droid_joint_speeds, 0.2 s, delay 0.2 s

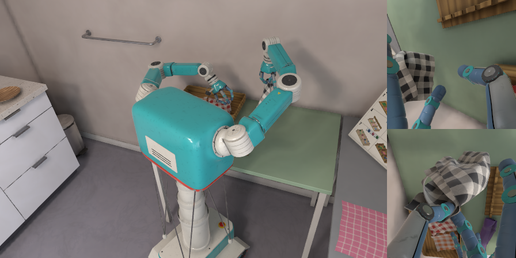R joints 104 31 -69 62 99 -96 -98, 553 -66 303, 9 7 -99, -89 46 -5, 0, tips 0 -4 122, 76 0 122, 0 6 121, -75 0 122. L joints 65 60 -55 116 94 -58 28, 437 101 181, 12 -63 -77, -76 44 -48, 26, tips 0 20 123, 92 0 112, 0 -20 123, -90 0 114. Torso joints 421. Base. Camera -613 -785 1095, 51 59 -62, 70 -71 -9

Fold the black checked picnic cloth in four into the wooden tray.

[-0.01, -0.03, 0.00, -0.03, -0.04, 0.08, 0.29, 1.00, 0.000, 0.000, 0.000, 0.000, 0.000, 0.000, 0.000, 0.000, 0.000, 0.000, 0.000, 0.000, 0.04, -0.02, -0.02, -0.03, -0.01, -0.07, -0.14, 0.79, 0.000, 0.000, 0.000, 0.000, 0.000, 0.000, 0.000, 0.000, 0.000, -0.011, 0.000, -0.010, 0.000, 0.000, 0.000, 0.00]
